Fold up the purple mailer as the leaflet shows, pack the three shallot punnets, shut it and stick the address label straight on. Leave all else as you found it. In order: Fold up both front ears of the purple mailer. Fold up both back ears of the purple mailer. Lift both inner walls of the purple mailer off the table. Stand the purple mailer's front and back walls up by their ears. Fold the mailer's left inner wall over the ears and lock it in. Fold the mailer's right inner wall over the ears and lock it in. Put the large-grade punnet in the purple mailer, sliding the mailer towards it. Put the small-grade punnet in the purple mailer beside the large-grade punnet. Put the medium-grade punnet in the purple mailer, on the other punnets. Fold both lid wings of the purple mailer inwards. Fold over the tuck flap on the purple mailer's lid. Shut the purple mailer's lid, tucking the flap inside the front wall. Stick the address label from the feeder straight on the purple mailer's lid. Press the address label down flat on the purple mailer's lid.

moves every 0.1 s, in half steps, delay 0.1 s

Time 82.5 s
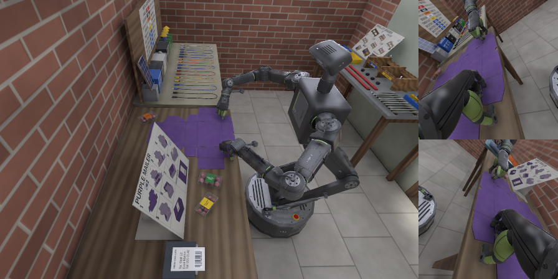C543 R533731551497600493478492403027t516518606i516577608m506543575r491541566l479539559e602679612 L534730463497600508529509405029t516483607i516423607m506456574r490460566l479461560e587679378

R502510489 L498504511
R503504479 L499502517
R513502472497502499500t500499500 L508500505
R527500471 L518498491502502499500
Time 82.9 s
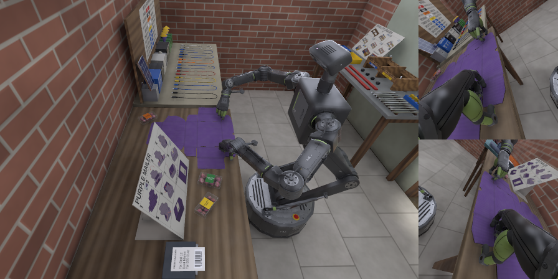C543 R533731548498600493478493403030t515515607i516577608m506543575r491541566l479539559e601679612 L534730465497600508530508405030t515484607i516423607m506456574r490460566l479461560e586679378

R534498468497502499500t502502499 L524496485502504499500t501498499
R534496468497504499500t502503499 L522494483
R535494470 L522492483503504501500t502496498
R534492471498504501500t502505498 L524492485
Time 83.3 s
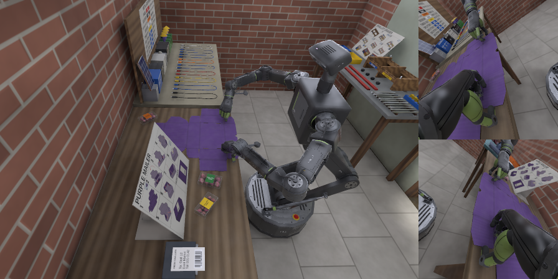C543 R540730543498600493476492403031t515513608i516577608m506543575r491541566l479539559e604679614 L538729460498600508527508404031t515485608i516423607m506456574r490460566l479461560e591678374

R533492470 L524494485500504500500t502496498
R534492468497504499500t502506497 L525494487
R533492467499504498500t502506497 L521492489502504499500t502496498
R530490469497504499500 L521488491t502495497
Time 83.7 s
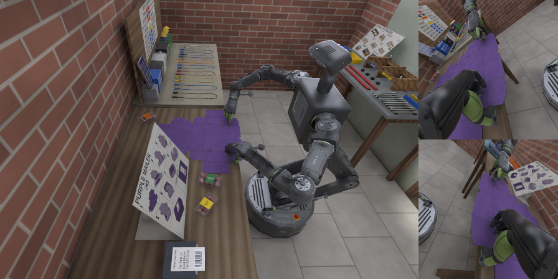C543 R546729539497600493473492404030t515515608i516577608m506543575r491541566l479539559e607678615 L542728455497600508525508403030t516485608i516423607m506456574r490460566l479461560e596676370

R521482470t503506496 L515482502503502501500
R513474472496502500500t503506496e497488502 L510474512504500500500
R508468471491500501500t503507496 L507470522507500500500t502494496
R506470468489500502500t503507496 L506470527510500501500
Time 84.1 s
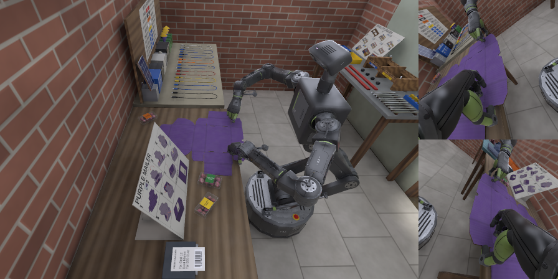C543 R550724535497600491472491405029t516516607i516577608m506543575r491541566l479539559e607675616 L545722454497599510523510403030t516484607i516423607m506456574r490460566l479461560e597674369

R502474466489500502500 L503474531513500501500
R501480464487500501500t501504497 L501478535513500501500
R501486464487500501500 L501484535513500501500
R500490467488500503500t500498500 L501488535514500503500t499500499
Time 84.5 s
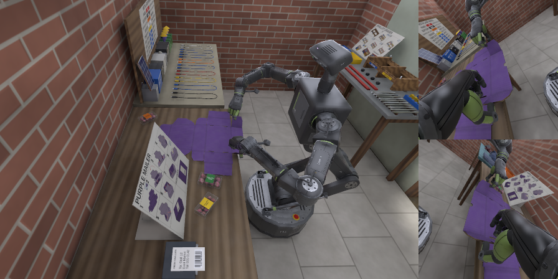C543 R550716529495598483472482406022t518523604i516577608m506543575r491541566l479539559e606675615 L545715460496598517523518404024t518479605i516423607m506456574r490460566l479461560e596674370

R500492467486502504500t499496501 L501492535514498503500t499502500
R499494465484506505500t499495501 L500496538515496505500t499503501
R497500466483514506500t499496501 L499502536518486505500t499504501e501506502
R497510469481520507500t499496501 L498514534520478506500t499505501e508508497
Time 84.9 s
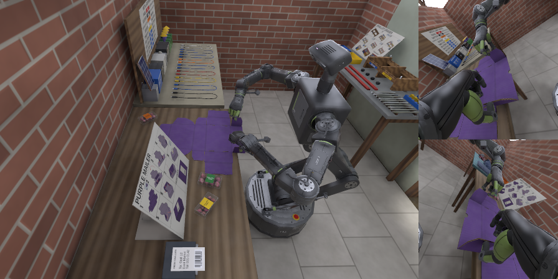C543 R549714520490595472468470410026t517519606i516577608m506543575r491541566l479539559e605678615 L544712469491595529527530408025t517480605i516423607m506456574r490460566l479461560e595675370

R497516469478522510500t499496500 L498520534524478508500t499504501
R497518469473520513500 L499518532528480510500
R500522474471518514500 L500520526529480512500t500502500
R500528478473516513500 L501526523529484512500
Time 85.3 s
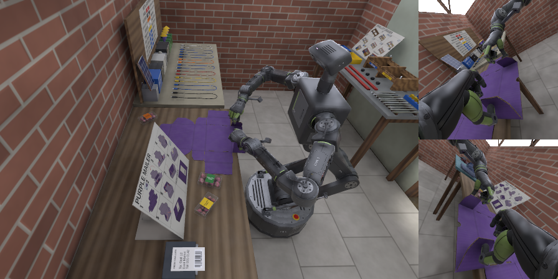C543 R548717513478589459459454421028t516517607i516577608m506543575r491541566l479539559e609683615 L543716475480589542537547420029t516483607i516423607m506456574r490460566l479461560e599681370

R501538480482512509500 L502536522520490509500
R500546481492506505500 L501546521508494505500
R500532488 L499532513
R499510498503500501500 L498508501500500500500
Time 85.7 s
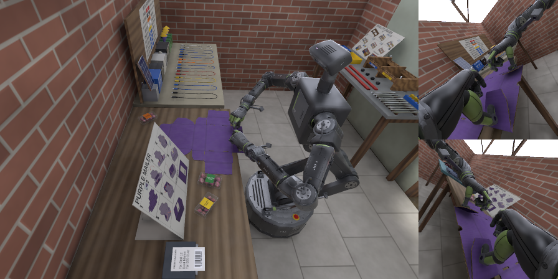C543 R548724509470582451457443430028t516516607i516577608m506543575r491541566l479539559e612692612 L544724480473582550539557428029t516484607i516423607m506456574r490460566l479461560e601691373

R498480508511494495500 L500478488491506497500
R499454520518488491500 L499456477480512491500
R501450535521484489500 L501452464476516489500
R504462547525482487500t500499500 L500462452474518488500t500499500
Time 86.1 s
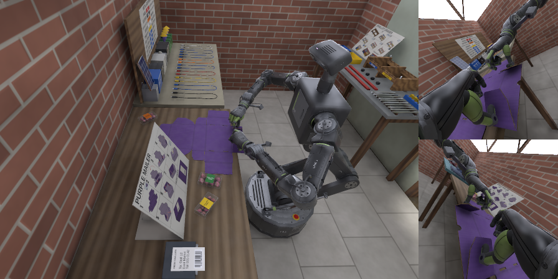C543 R547718512477588458459452423028t516517607i516577608m506543575r491541566l479539559e608681615 L543717476479587544537549421029t516484607i516423607m506456574r490460566l479461560e597678370

R490470559524482489500t501500500 L487472442475518490500
R472476563521484491500t500501500 L470478438478518492500
R448480560519486493500t500501500e473480491 L444480443481514493500
R428480551516488495500e458486482 L424480452484512494500
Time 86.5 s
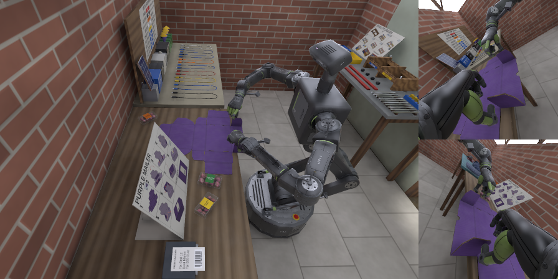C543 R544712526488595471466469411028t516517607i516577608m506543575r491541566l479539559e605674616 L539711463490595530529531410028t516483607i516423607m506456574r490460566l479461560e595671370

R417484544513492494500 L412486459485510495500
R413492539513494494500 L411492465486506497500
R411502531512496497500 L410502470487504499500e444492546
R409510525511498498500 L407510477489502498500e442494554
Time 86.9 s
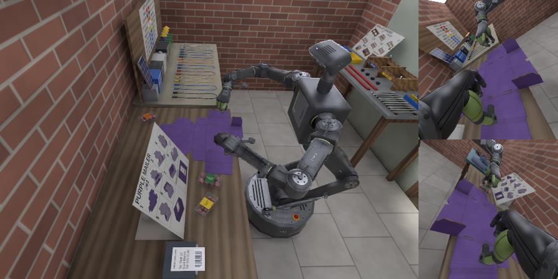C543 R526709536494598480471479406028t516517607i516577608m506543575r491541566l479539559e593673608 L520708454495598521524521405028t516483607i516423607m506456574r490460566l479461560e584671378

R409520521511500498500 L407520484490500499500e439494561
R410528515511500498500 L410528489490500499500e442498568
R420546509513500499500 L417544494488498500500
R433560503513502499500 L431558499488498500500
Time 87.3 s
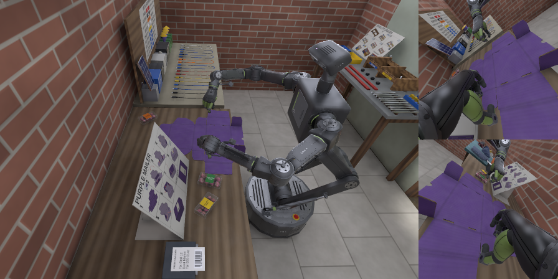C543 R504715540497599488473488405028t516517607i516577608m506543575r491541566l479539559e579674594 L498714451498599513523513404028t516483607i516423607m506456574r490460566l479461560e571671393

R461546499 L461546502490500499500
R488518500 L488518500
hold
L502502499
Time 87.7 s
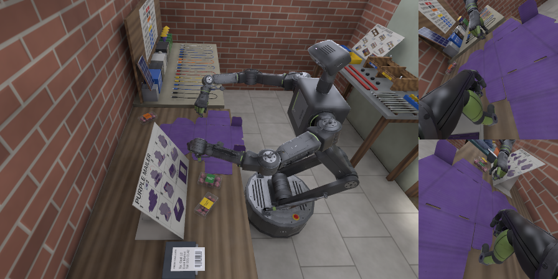C543 R498721541498600491472491404028t516517607i516577608m506543575r491541566l479539559e575675588 L493720451499600509523509403028t516483607i516423607m506456574r490460566l479461560e567672401

hold
hold
hold
hold
hold
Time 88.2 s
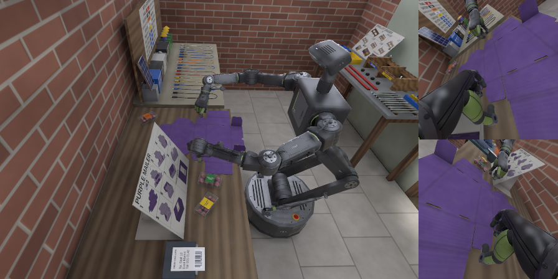C543 R499721540497600492472491405028t516517607i516577608m506543575r491541566l479539559e575675588 L493720451498600508523509403028t516483607i516423607m506456574r490460566l479461560e567672401

hold
R497522507500498500500 L503520512500498500500
R491542513 L503540524500496500500
R494542509500498500500 L504540521
R498530504 L502530511
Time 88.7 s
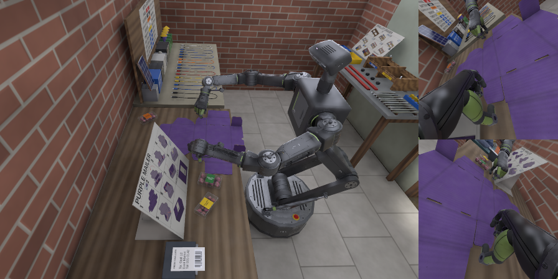C543 R497728542498600492473491404028t516517607i516577608m506543575r491541566l479539559e574678586 L493726454499600508525508403028t516483607i516423607m506456574r490460566l479461560e567675402

R501526502 L502526503501500502500
R503524501 L503524501
R502514499 L502516499
R502510499 L502506499
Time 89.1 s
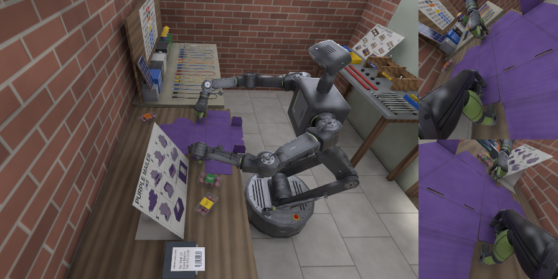C543 R497731542497600492473491404027t516517607i516577608m506543575r491541566l479539559e574680585 L493730454498600509525509404028t516483607i516423607m506456574r490460566l479461560e567677403

Rt500499500
hold
L501506502
R500506488 L500504512
R498502475 L502500518
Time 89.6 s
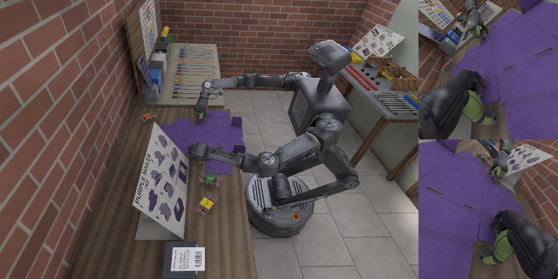C543 R497731542497600492473492404028t516517607i516577608m506543575r491541566l479539559e574680584 L493730455498600508525509404028t516483607i516423607m506456574r490460566l479461560e567677403

R502492470e496490498 L504490507t501501500
R508482464 L506480494
R509470466t501502499 L505470497503502501500
R508464471496500500500t501503499 L505466508504502500500t501497498
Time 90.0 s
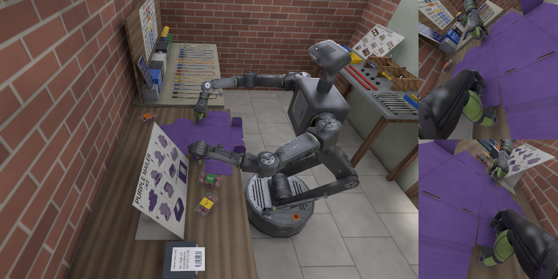C543 R497728537498600493473492404031t515514608i516577608m506543575r491541566l479539559e573677585 L493727454498600508524509403032t516486608i516423607m506456574r490460566l479461560e567676402

R504464473492502503500t502504498 L505464518507502500500t501496498e498482497
R503464472489500502500t502505498 L505464526508500502500t501495497
R504468466489498502500t502506497 L505468530511500502500
R504474462489500502500 L503472534514500503500t502495498
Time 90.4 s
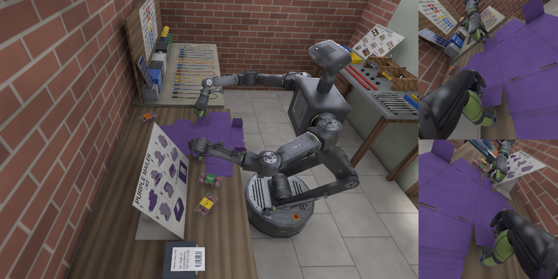C543 R497720534496599488472487405030t515515607i516577608m506543575r491541566l479539559e573676586 L494719456497599512524513404030t515485607i516423607m506456574r490460566l479461560e567673400

R503482460488500503500t502505498 L502480537513500501500
R503488460485500503500 L503486538513500501500
R502494463485502503500t502501499 L503492538514500503500
R501498464486504504500t502499500 L502498537515496505500t500501500
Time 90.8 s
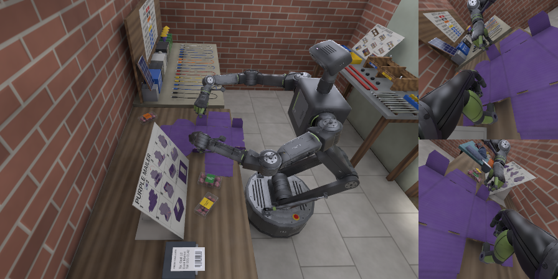C543 R497713525493597478472477407024t516521605i516577608m506543575r491541566l479539559e573676585 L494712464494597523524524406025t517480605i516423607m506456574r490460566l479461560e567673401

R500508462483510506500t502497501 L500508538518488505500t500502500
R499518465480518506500t501496501e519528514 L499520536520482506500t499503501
R498524468477522508500t501495502e524532518 L499518536526478507500t499503501
R498516468472522511500t500497501 L501514535528478510500
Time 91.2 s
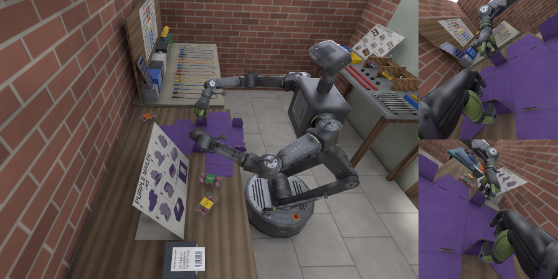C543 R496716517485593466463462415027t518518606i516577608m506543575r491541566l479539559e576682587 L493715473486592536534538414027t516482606i516423607m506456574r490460566l479461560e570680398

R502520473471520514500t500497501 L502520529530480514500t500502500
R500528478474518515500t499498500 L501526523528484513500
R500540481482512509500t499499500 L501538521518490510500
R501546480492506505500 L501544521510494505500e510536515
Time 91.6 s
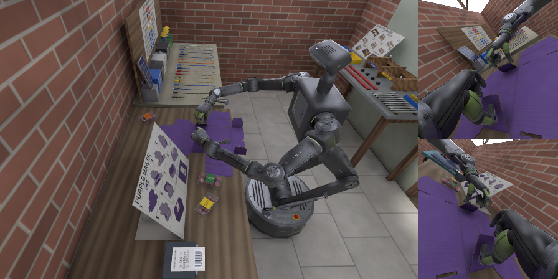C543 R495721511472583452458445428029t517516607i516577608m506543575r491541566l479539559e582693588 L492720479474583549539556427028t516483607i516423607m506456574r490460566l479461560e576691398

R500532486t499500500 L501532513
R501508497500500500500 L502508503498500501500t500501500
R503480508508492495500 L502480492490508495500
R501452521518486491500t500501499 L502454477482514490500
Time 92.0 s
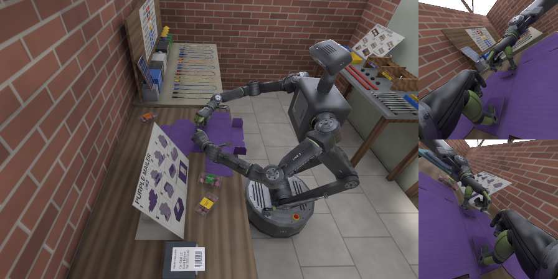C543 R495724510472583453457445428029t516516607i516577608m506543575r491541566l479539559e582693587 L492723480473583549539556427029t516483607i516423607m506456574r490460566l479461560e575691398

R504446536522484490500 L501448461476516489500
R507460548524482489500t500501500 L504460450475516490500t500499500
R509472563524482489500 L508470435476516492500
R517476575522484490500e498454523 L514476422477516491500e500452481
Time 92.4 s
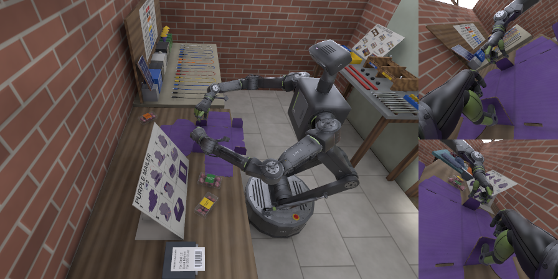C543 R497714521485593466465463414028t516517607i516577608m506543575r491541566l479539559e577682589 L493712468487593535532537413028t516483607i516423607m506456574r490460566l479461560e571679396

R529478582519486493500e512460533 L524478416481514493500
R537480583517488494500e519468538 L535480418482512495500
R546488575516492495500 L546490423482510495500
R553500568514494496500 L551500432485508495500
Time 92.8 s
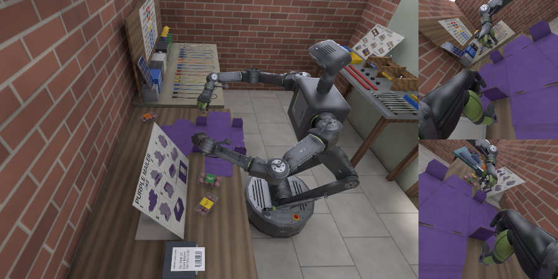C543 R503710538492597477470476408028t516517607i516577608m506543575r491541566l479539559e582675598 L499708452493597524526525407028t516483607i516423607m506456574r490460566l479461560e576672387

R562516560511496495500 L560516438488504496500
R570526553509498496500 L570528446491502497500
R575534547509498496500 L576534451491502497500
R576536544509498496500e562494545 L577536453491500497500
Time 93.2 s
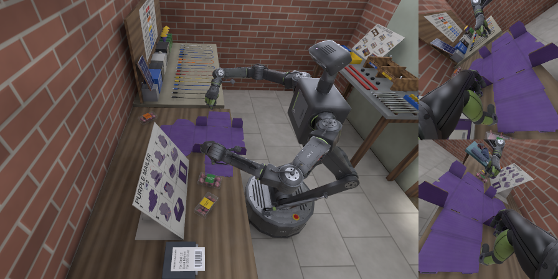C543 R518713551495599485472484405028t516517607i516577608m506543575r491541566l479539559e595675609 L513712438496599515524516404028t516483607i516423607m506456574r490460566l479461560e588672375

R576538544509500496500e566488543 L577538453491500497500
R572534542508500497500 L572534456493500497500
R545522526506500498500 L543520475496500498500
R514508507 L515508493
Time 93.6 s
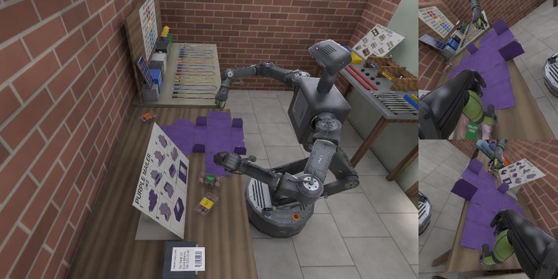C543 R534721560497600492472491404028t516517607i516577608m506543575r491541566l479539559e607673617 L529720428498600509524509403028t516483607i516423607m506456574r490460566l479461560e600671367

hold
hold
hold
hold
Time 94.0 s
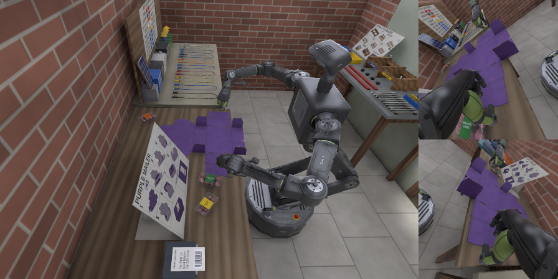C543 R534721560497600492472492404028t516517607i516577608m506543575r491541566l479539559e607673617 L530720428498600509524509403028t516483607i516423607m506456574r490460566l479461560e600671367

R501528497 L496528500
R501554494500498500500 L494554502
R501554494 L497554502e496514505
R501540497 L500538500e497504502
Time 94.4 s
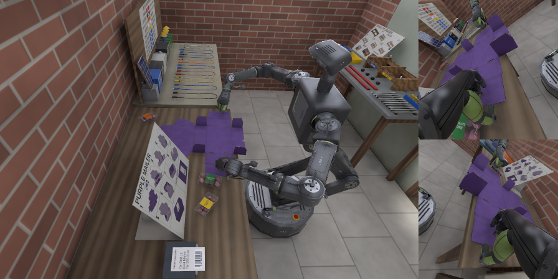C543 R534730559498600492473492404028t516517607i516577608m506543575r491541566l479539559e607676616 L528729428498600509524509403028t516483607i516423607m506456574r490460566l479461560e599674368

R501522502 L503520501
hold
Rt500499500 Lt500501500
hold
R501506497 L501508502
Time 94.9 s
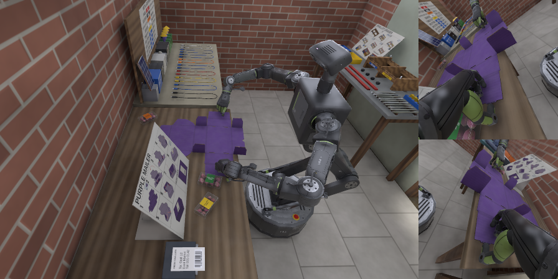C543 R534731560497600492473492404027t516518606i516577608m506543575r491541566l479539559e606676616 L528730428498600508524509403028t516483606i516423607m506456574r490460566l479461560e598674368

R501504487t500498500 L502504511
R500502478 L503502519t501501500
R501502483 L501502516
R501504487497500499500
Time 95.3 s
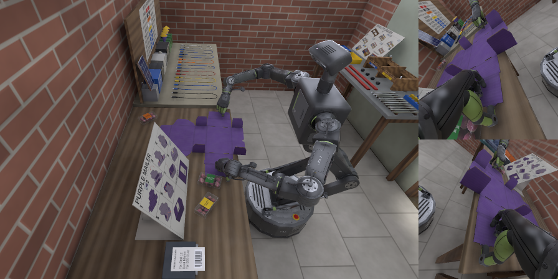C543 R534731558497600493473493404031t515514607i516577608m506543575r491541566l479539559e606677615 L528730430498600508524508403031t515486607i516423607m506456574r490460566l479461560e598674369

Rt501503499
Rt502503499 Lt502497499
R501504490t502504499
R501498490 L503498508t502496499
R501492490t502505498 L504492509
R502484489 L502482511t502495498
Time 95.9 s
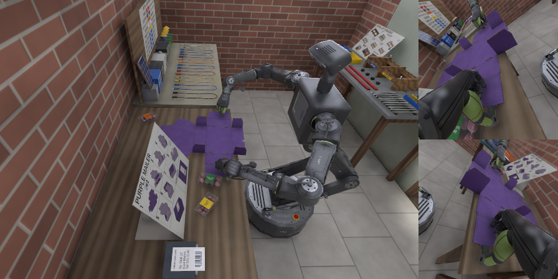C543 R534730558498600493473492404031t516514608i516577608m506543575r491541566l479539559e606677615 L528729430498600508524508403031t516486608i516423607m506456574r490460566l479461560e598673368

R503476486t502506497 L501476513t501494497
R503472482 L502474518
R502470477t501506497 L502472522t501493496
R502470473t501507496 L503470527
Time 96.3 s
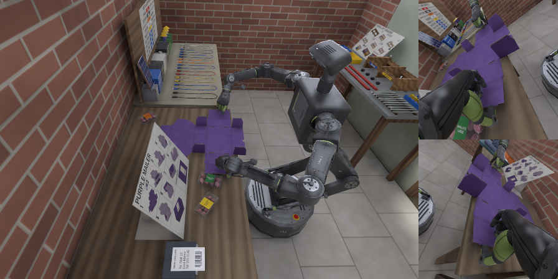C543 R534723556497600493473492404030t516515608i516577608m506543575r491541566l479539559e606675615 L528722431498600508524508403031t516485608i516423607m506456574r490460566l479461560e598672368

R501472468e489486498 L503472531t501493496
R501476464 L502474537t501493496
R501480461t501506497 L502478539
R502484458496500500500 L501486542503500501500
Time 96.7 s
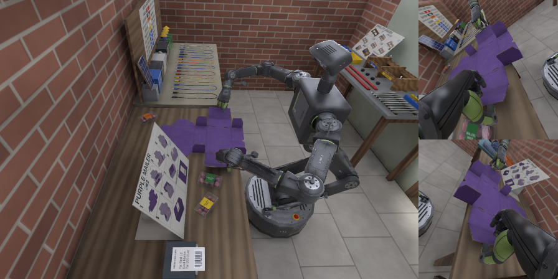C543 R534717552497600493473492404025t516519605i516577608m506543575r491541566l479539559e603672615 L529715435498600508524509403026t517480605i516423607m506456574r490460566l479461560e596670369

R500490460 L500492538506500501500
R500498474494500499500t501500499 L500500526t500500499
R500506493493500500500t501498500 L501506509507500500500t499502500
R500514519488500503500t501496501 L501514483511500502500t499503501
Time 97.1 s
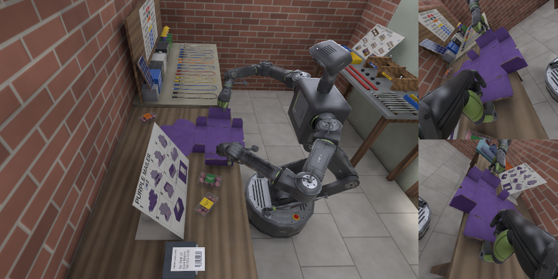C543 R533714547497599489473489404022t517522604i516577608m506543575r491541566l479539559e602672614 L529712440497599512524512404023t518478604i516423607m506456574r490460566l479461560e595670370

R502522544484500505500t500495501 L501524457517500504500t498504501
R503536553482500505500t500495501 L500536448518500503500t499504501
R502544551482500505500t499496501 L499544451518500503500t499504501
R501552535484500505500t499498501 L501552468517500504500t500502501e523514492
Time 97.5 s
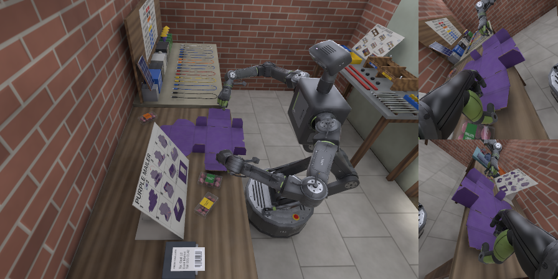C543 R534720557493597477473476407027t517518606i516577608m506543575r491541566l479539559e610675617 L528719430495597524524524406027t516482606i516423607m506456574r490460566l479461560e602673366

R500552512486500504500 L502552489515500505500
R500536478489500502500 L501534521512500504500
R501512454492500503500 L500512545508500502500
R500492452492500503500 L502492548506500501500
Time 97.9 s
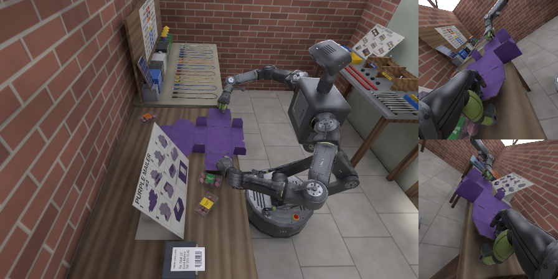C543 R534727553491594468474467409028t516517607i516577608m506543575r491541566l479539559e610680616 L528726434492594533523534409028t516483607i516423607m506456574r490460566l479461560e602677367

R501482457494500502500 L504480543506500501500
R501480461496500500500 L502480539506500501500
R501482464497500502500e489492498 L502484537506500501500
R501476468494500502500 L502476532507500503500
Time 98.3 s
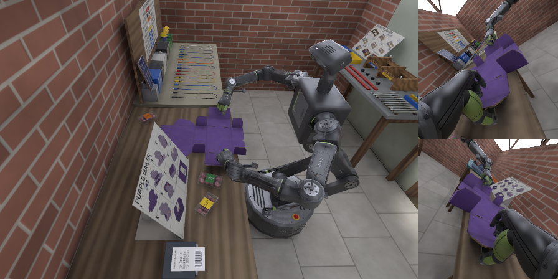C543 R533722544489593464475463411028t516517607i516577608m506543575r491541566l479539559e608680615 L528721444491593537522538410028t516483607i516423607m506456574r490460566l479461560e600678368

R502462470492500503500 L501464528507500503500
R502450466 L502452532506500501500
R500446460 L503446541e483478504
R501452450 L502452551499500498500
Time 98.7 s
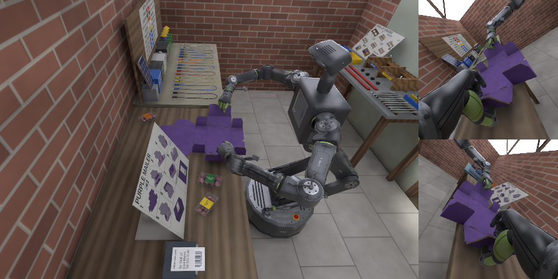C543 R533711537488592463475461411031t515514608i516577608m506543575r490541566l479539559e606677615 L528710451490592539522540411031t515486607i516423607m506456574r490459566l478460560e598675369

R503462441501500497500t501504498r499499500 L502462558496500498500t501497499
R502472437502500496500 L501474561496500498500l501501500
R502480440505500497500t502504498l501499501 L502480558496498498500t501497498
R500490460 L502490539496498498500
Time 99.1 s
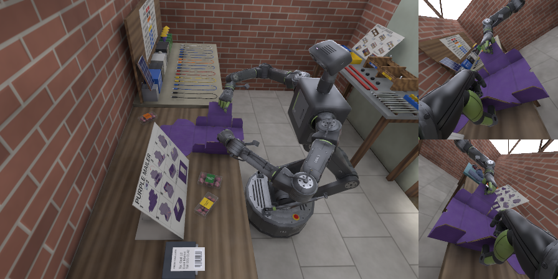C543 R533705526490593466475464410028t515517606i516577608m506543575r490540566l479540559e599675612 L528703462491593535522536410029t516484607i516423607m506456574r490460566l479461559e591671372

R501496487 L501496513t500497499
R502502537502502499500 L502504463499500498500
R504508581e538486526 L501508421
R503512593504502500500 L500512407497498499500
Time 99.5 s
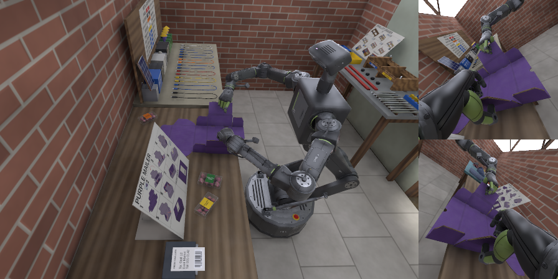C543 R533705535490594467474466410026t517519606i516577608m506543575r490540567l479539560e602673614 L528704452492594534523535409027t516481606i516423607m506456574r490460566l479461560e594671370

R501510587506500498500t500499500 L500510415494500499500t500500499
R501490573506500498500t499498501 L501490428493500497500t500502500e522478483
R501464557508500497500 L500466445492500498500
R503444527511500495500 L500444474489500498500
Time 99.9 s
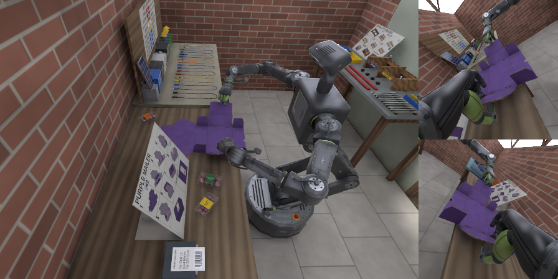C543 R534700550492596473474471408027t516517607i516577608m506543575r490540567l479539560e608671617 L529699438493596528523529407028t516482606i516423607m506456574r490460566l479461560e600667366

R501440502512500497500t500499500 L500440496486500497500
R500464493508500497500 L500462504
R501490497
hold
